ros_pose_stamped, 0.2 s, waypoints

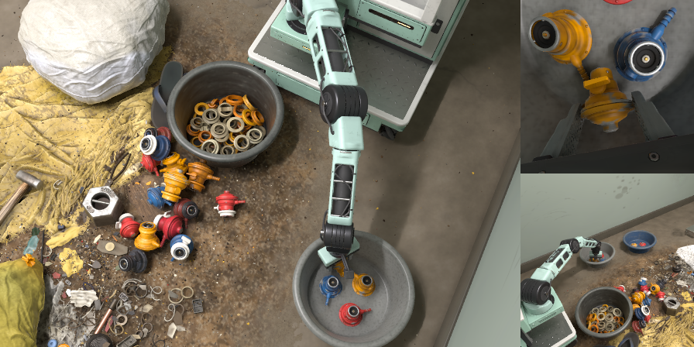R 780 286 59, -2 14 -99, 84 -53 -10, 59. Camera 1335 283 1734, -38 -18 -91, -47 88 2
pose: {position: {x: 0.7797, y: 0.2855, z: 0.0591}, orientation: {x: -0.876, y: -0.478, z: -0.023, w: 0.068}}
gripper: {position: 0.0585}

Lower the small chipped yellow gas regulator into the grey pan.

pose: {position: {x: 0.7800, y: 0.2855, z: 0.0594}, orientation: {x: -0.876, y: -0.478, z: -0.023, w: 0.068}}
gripper: {position: 0.0486}
